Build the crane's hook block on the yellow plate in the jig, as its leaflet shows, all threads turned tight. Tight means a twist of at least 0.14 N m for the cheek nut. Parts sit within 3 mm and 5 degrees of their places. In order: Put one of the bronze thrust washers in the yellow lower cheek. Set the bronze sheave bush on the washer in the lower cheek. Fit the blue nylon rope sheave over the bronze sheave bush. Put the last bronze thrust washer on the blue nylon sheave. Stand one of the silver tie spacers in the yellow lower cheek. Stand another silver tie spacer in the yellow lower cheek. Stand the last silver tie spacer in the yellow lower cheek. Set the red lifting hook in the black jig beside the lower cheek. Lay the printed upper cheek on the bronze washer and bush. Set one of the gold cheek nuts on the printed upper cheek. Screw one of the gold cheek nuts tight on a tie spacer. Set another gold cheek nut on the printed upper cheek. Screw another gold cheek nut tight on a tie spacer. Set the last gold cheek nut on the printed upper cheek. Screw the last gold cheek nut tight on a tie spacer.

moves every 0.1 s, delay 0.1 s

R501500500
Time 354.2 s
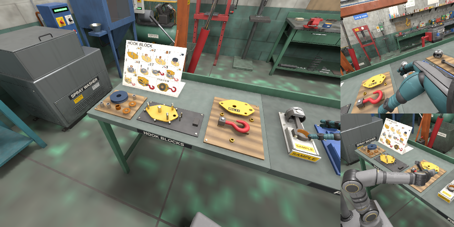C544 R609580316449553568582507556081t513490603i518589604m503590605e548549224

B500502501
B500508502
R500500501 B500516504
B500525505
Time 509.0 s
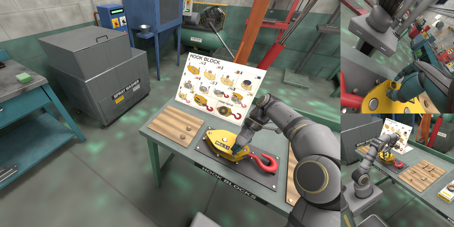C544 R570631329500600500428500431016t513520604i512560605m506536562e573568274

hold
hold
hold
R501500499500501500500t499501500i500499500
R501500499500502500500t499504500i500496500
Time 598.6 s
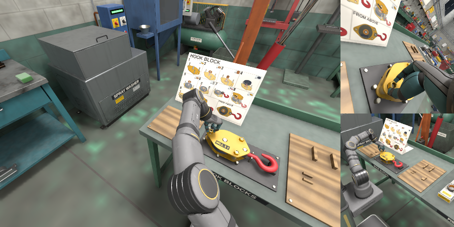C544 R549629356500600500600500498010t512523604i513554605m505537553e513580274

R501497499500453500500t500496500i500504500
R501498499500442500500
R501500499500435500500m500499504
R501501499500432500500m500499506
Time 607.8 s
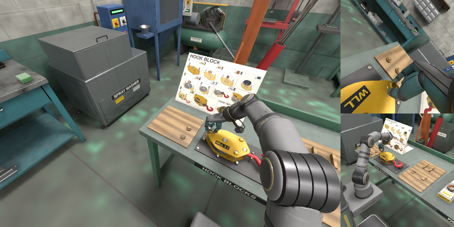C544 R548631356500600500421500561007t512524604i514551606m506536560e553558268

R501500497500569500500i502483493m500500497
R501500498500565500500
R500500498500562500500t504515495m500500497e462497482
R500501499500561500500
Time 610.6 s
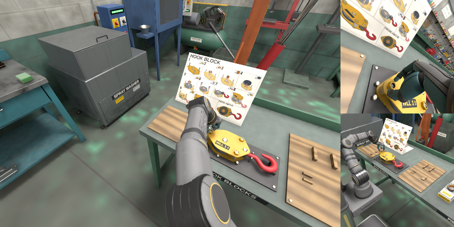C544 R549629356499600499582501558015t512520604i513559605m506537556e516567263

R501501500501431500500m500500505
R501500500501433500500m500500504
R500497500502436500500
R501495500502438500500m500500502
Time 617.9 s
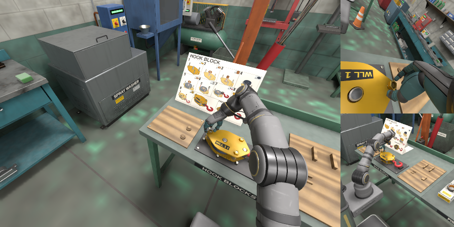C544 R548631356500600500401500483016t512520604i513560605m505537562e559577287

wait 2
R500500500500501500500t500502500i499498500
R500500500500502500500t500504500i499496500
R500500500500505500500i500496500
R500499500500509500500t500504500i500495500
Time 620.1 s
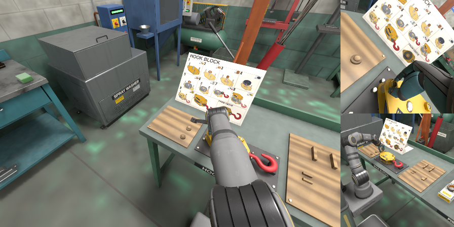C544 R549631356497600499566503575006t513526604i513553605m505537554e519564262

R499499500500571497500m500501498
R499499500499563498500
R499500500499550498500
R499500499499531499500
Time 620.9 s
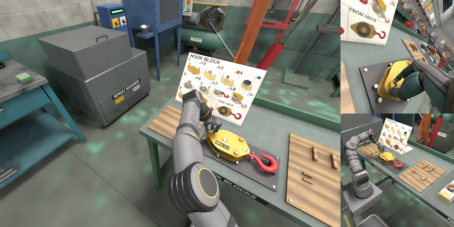C544 R548631355500600501599501488007t512526604i513552605m505538552e514583277

R499499500499500500500
hold
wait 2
R500498500499499500500t501507498i501493498
R500498500499497500500t500499500i500501500
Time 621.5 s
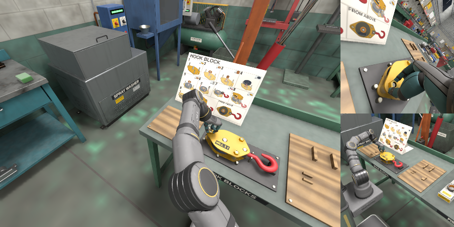C544 R548631355499600501599501488007t512526604i513553605m505538552e514583278

R500497500499492500500e495498494
R501496500500486500500t500498500i500501500
R501496500500476500500t500498500i500501500
R501497500500465500500t500496500i500503500
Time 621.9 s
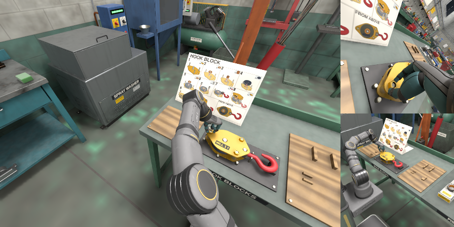C544 R548630356499600500600501501010t512524604i513555606m505538552e513581275

R501498500500451500500t500496500i500503500
R501499499500440500500m500499503
R501500499501432500500i500502500m500499505
R501501499501430500500t501499500m500500506
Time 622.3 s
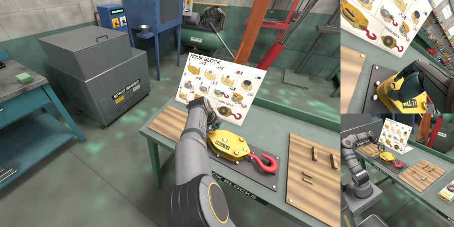C544 R549630356499600499582501558015t512520604i513559606m505537555e516567263

R501501500501431500500m500500503
R500500500501434500500m500500502
R500497501502436500500m500500502
R501495501502438500500
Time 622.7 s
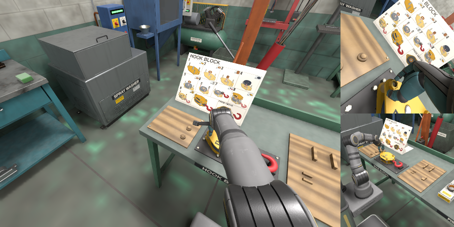C544 R548631355499600498519502598016t513520604i513560606m505537558e537554258

R502494501502438500500m500500502
R502495501502435501500m500500502
R501496502502431502500e526516532
R501497502501428503500m500500502
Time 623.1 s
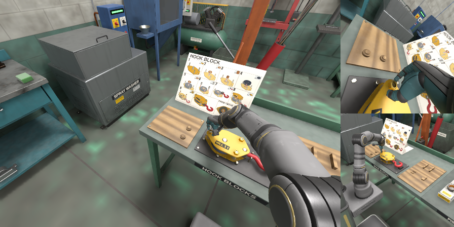C544 R548630355502600499450502587016t513520604i513560606m505537561e550555263

R501499502501427503500
R501501502500427503500
R502503501500431502500
R503504500500441501500
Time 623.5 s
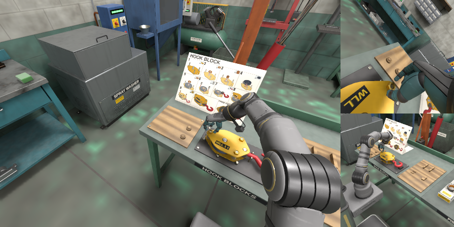C544 R548630356501600500403501523016t513520604i513560606m505537562e557567278

R503504499500456501500
R502503498500474501500
hold
R501500499
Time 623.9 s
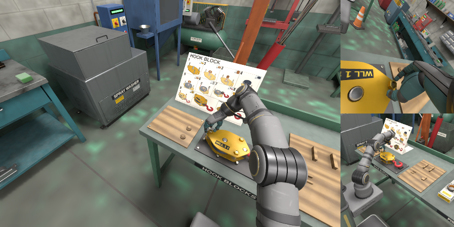C544 R548631356500600500401500484016t513520604i513560606m505537562e559577286

hold
hold
R500499500500501500500t500501501i500497500
R500499499500502500500t500504501i500494500
R500499499500505500500t500504500i500494500
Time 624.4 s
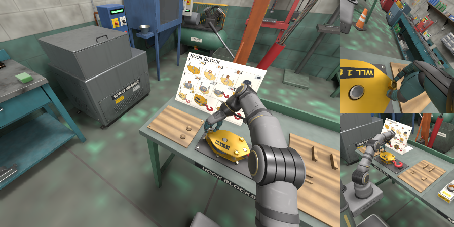C544 R548631356500600500401500484014t513521605i513557606m505537562e559577287

R501499499500509500500t500506500i500494500
R501499499500519500500t500506500i501494500
R501499500500532500500t500501500
R500499499500548500500t501506498i501493498e488462467
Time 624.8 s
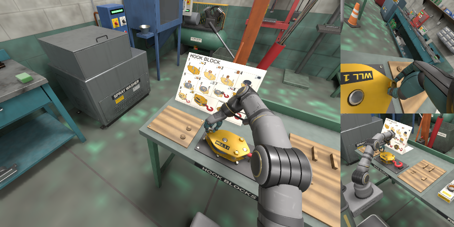C544 R548631356500600500400500502008t512524605i513553606m505537562e559571283

R501500499499560500500t502512496i502487495m500500497
R501499498500568500500t502518494i502484493
R502499498500571500500i502485494
R501499498500571500500t503518494i502484494m500500497
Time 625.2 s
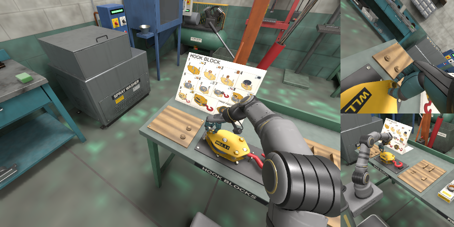C544 R548631356500600500426500567006t511525604i513551605m505537559e553559269

R501499498500569500500t504518494i503484494
R501499498500565500500m500500497
R500500499501561500500e463495482
R500500500501560500500t504515495m500500498
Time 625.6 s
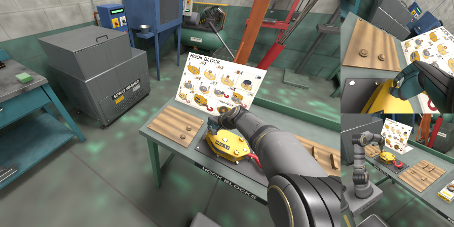C544 R549631355500600499491501600005t512527604i514553606m505537556e545553259

R499500500500563499500
R500499500500568499500t504515495m500500498
R500498500500571498500
R499498501501573497500
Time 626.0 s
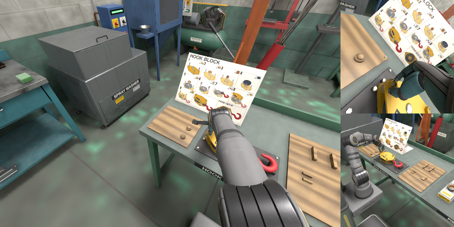C544 R549632356497600499560503580006t512526604i514552606m505537554e524560260

R499498501500574497500t504516495m500501498
R499498501500571497500
R499499500500561498500
R498500500499547498500
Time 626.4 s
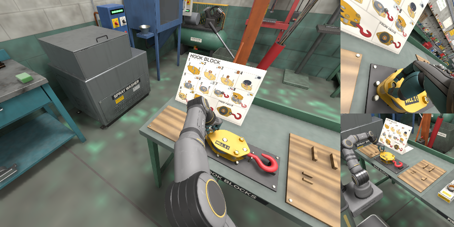C544 R549631356499600501599501514007t512525604i514551605m505538552e513577271

R499499500499529499500
R499499500
hold
hold
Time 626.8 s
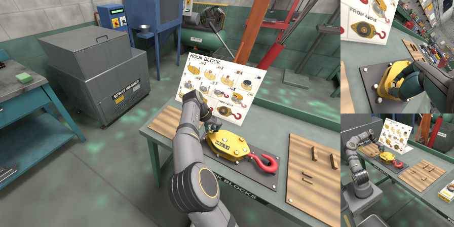C544 R549631355500600501599500488007t512526604i514552606m505538552e514582277

hold
Rt503511497i501489497
R500497501500497500500t501503499i500497499e497502499
R500496501500492500500t500499500i500501500
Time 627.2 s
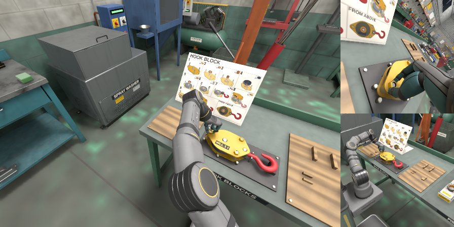C544 R548631355500600500599500489007t512526604i513553606m505538552e514583277

R500496500500486500500t500498500i500501500
R500496500499476500500t500498500i500501500
R501497499499466500500t500497500i500502500
R501497500500452500500t500495500i500505499m500499502
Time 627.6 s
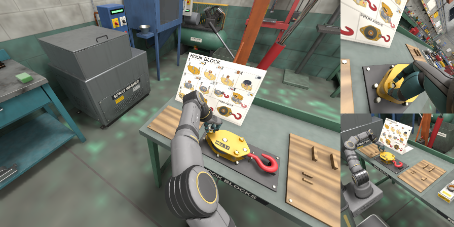C544 R548630356500600500599500511011t512523604i513555606m505538552e512579272

R501499499500441500500i500505499m500499506
R501500499501433500500t501498500i500503500m500498506
R501501499500430500500t501499500m500499506
R500501500501431500500m500500505
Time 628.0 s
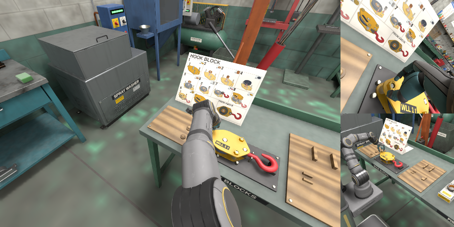C544 R549630356499600499569501572016t512520604i513560606m505536559e520563261

R500500500501433500500
R500498501502436500500
R502495501502438500500
R502494501502438501500i499500500
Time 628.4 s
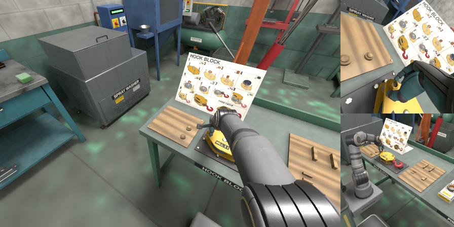C544 R548631355500600498503502600016t513519604i513560606m505537562e542554258

R502495501502435501500
R501496502502432502500e526514531
R501497502501429503500
R501499502501428503500
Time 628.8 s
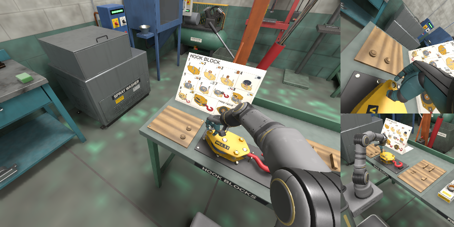C544 R548630356502600499435502576016t513519604i512560606m505537562e552557266

R501501502500428503500
R502503501500433502500
R502504500500443501500
R502504499500458501500
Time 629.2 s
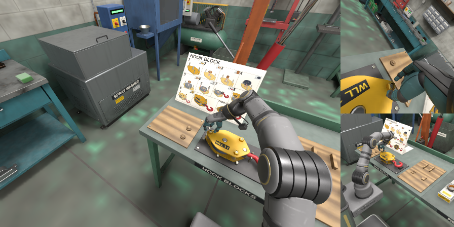C544 R548631356500600500400500509016t513519604i512560606m505537562e558570281

R502503499500476501500
hold
hold
hold
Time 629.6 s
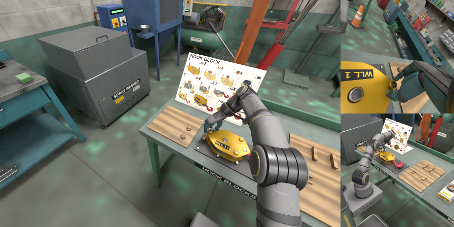C544 R548631356500600500401500488016t513519604i512560606m505537562e559575286

R501499499500500500500
Rt500502500i500496500
R501499499500501500500t500505500i500493500
R501500499500502500500i500493500
R501500499500504500500t500505500i501493500
R501500499500508500500t500504500i501494500
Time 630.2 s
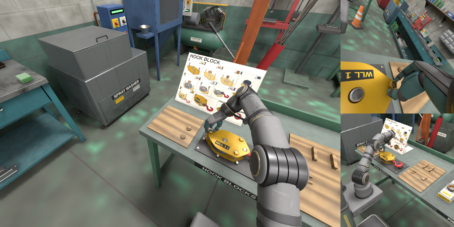C544 R548632356500600500401500489009t513523604i513554606m505537562e559575285

R501499499500518500500t500502500i500498499
R501499499500530500500t500505498i501491497
R501499499500546500500t501511497i502485495m500500497e488464467
R501499499500559500500t502516494i503481493
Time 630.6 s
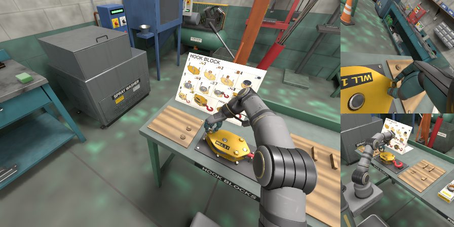C544 R548632356500600500401500511007t512525604i513552606m505537562e558568279

R501499499500567500500
R502499498500570500500t503517495m500500497
R502499498500570500500
R502500498499568500500m500500497
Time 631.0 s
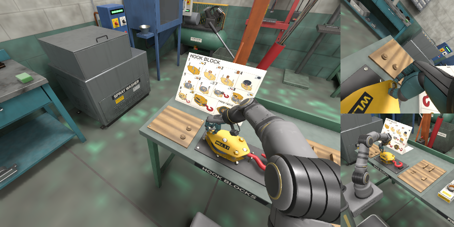C544 R548632356500600500434500575006t512525604i513551606m505537558e552556265

R501500498500565500500
R500500498500562500500e461496482
R500500499501560500500t503514495m500500498
R500501499500563499500
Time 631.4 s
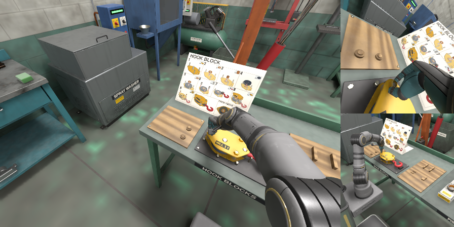C544 R549632355499600499501501600005t512527604i513553606m506537556e541554258

R500500500500567498500
R500499500500571497500m500500498
R500498499500573497500
R499498499500573498500
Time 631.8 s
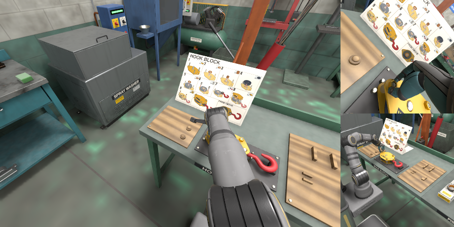C544 R549632356498600499569502573006t513526604i513551606m506537554e518565262

R499499499500570498500
R499499499500560498500
R499500499499547499500
R499499499499528499500
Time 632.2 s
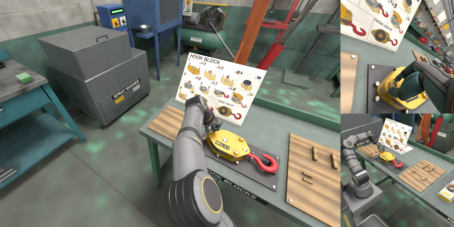C544 R549632355500600501600500506006t513525604i513551606m506537553e513580274

R499499500499514500500
hold
hold
hold
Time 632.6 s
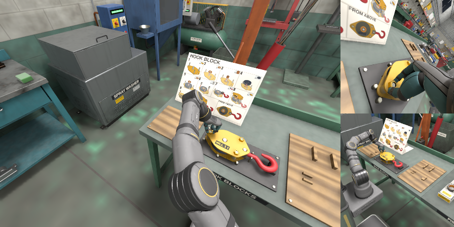C544 R548632355500600500599500487006t513525604i513551606m506537553e514583278

R500498500500498501500t502514495i503484494m500501500
R500497500500496501500t501506498i501493498
R500496500500492500500t500499500i500501500m500499500e495496492
R500496500500486500500t500499500m500499500e493492487
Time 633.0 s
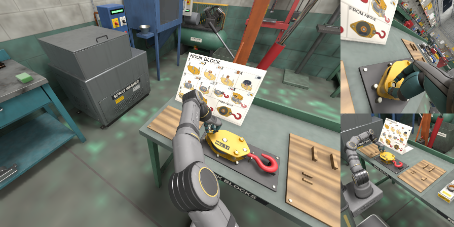C544 R548631355500600500600500490008t513525604i513553606m506538553e514582277

R500496499500476500500t500498500i500501500e491485480
R501496500500466500500t500498500i500501499
R501497500501453500500t500496500i500503499
R501498500501443500500t500495500i500506499m500500504
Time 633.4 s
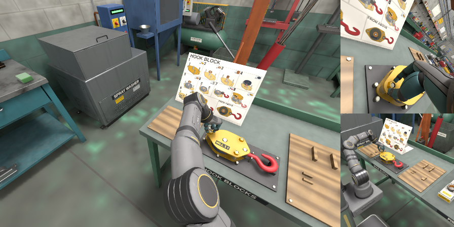C544 R549630356500600500597500524011t513523604i513556605m506537553e512576269

R501500499500436500500t500497501m500499506
R501501499500433500500t500499500i500503500m500500507
R501502499500432500500i500500501m500500505
R501501500501432501500i500499500
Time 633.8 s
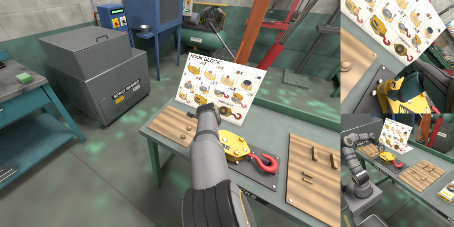C544 R549631355499600498557502582016t513520604i513560605m506536560e525560259

R500498500501435501500m499500502
R501494501502438500500
R501493501503439500500
R502495501502436501500t500499500
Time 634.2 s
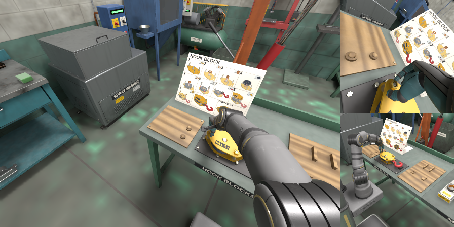C544 R548631355501600498489502599015t513520604i513559605m505536562e545553258

R501497502502433502500e527513529
R501498502501431503500
R500499502501431503500
R501501501501431502500
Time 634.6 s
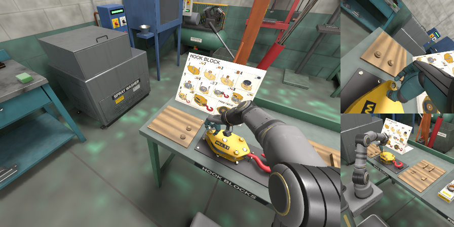C544 R548630356501600500424501565016t513519604i513559605m505536562e553558269

R502503501500437502500
R503504500500447501500
R502504499500463501500
R502502499500479501500
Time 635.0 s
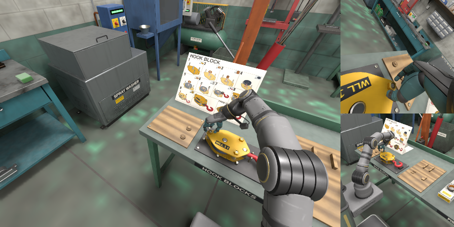C544 R548631356500600500400500507016t513519604i513559605m505536562e558570281

hold
hold
hold
hold
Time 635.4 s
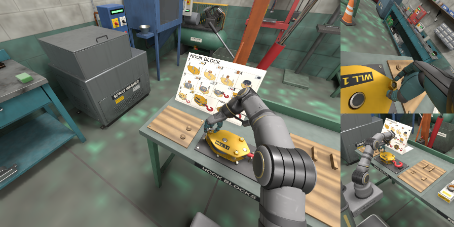C544 R548632356500600500400500499016t513519604i513559605m505536562e559572283

R500500500500502500500t500503500i500498500
R500500500500503500500t500504500i500496500
R500500499500505500500t500504500
R501499499500508500500t500504500i500496500
R501499499500518500500t500503500i500496500
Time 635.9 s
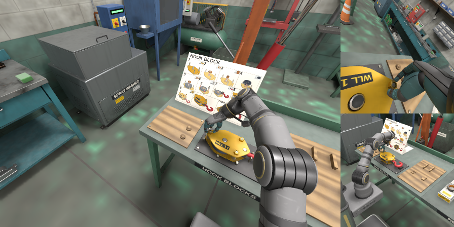C544 R548632356500600500400500504010t513523604i513556605m505536562e559571282

R501499500500531500500t500503500i500496500
R500499499500546500500t500499500i500496500e486468468
R500499499500558500500t500501500i500499500
R501499498500565500500t501507498i501494498m500500499
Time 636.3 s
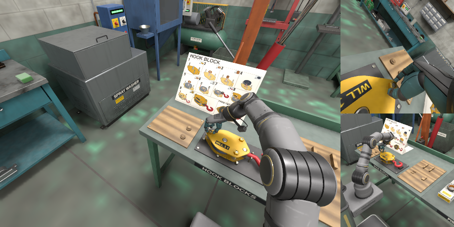C544 R548632356500600500411500546009t512523605i513553606m505536562e555562274

R502499498500568500500t502515496i502489496m500500497
R502500498500567500500t503518495i502486495
R501500498500564500500t503515495m501500497
R501500499500561500500t503514495i502484494m501500497
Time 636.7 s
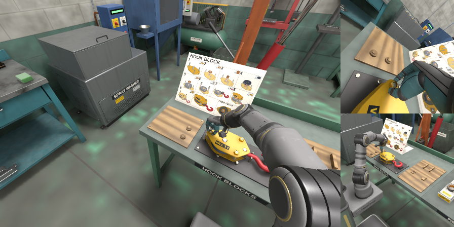C544 R549632355500600499467501594006t512527604i513554605m505536559e549554261

R500500500500558500500t503513496e459500487
R500501500500558500500m500500497
R501501500500561499500
R501500500500565498500
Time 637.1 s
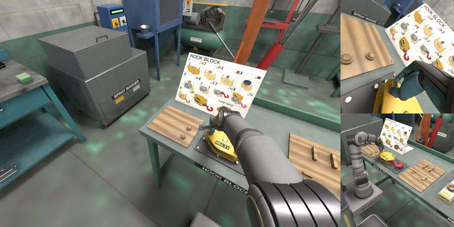C544 R548632356497600499531502595006t513526604i513553605m506536556e534555258

R501499499500568497500m500500498
R500498499500570497500e436555525
R499498499500571498500
R499499500499567498500t500515495m500501499
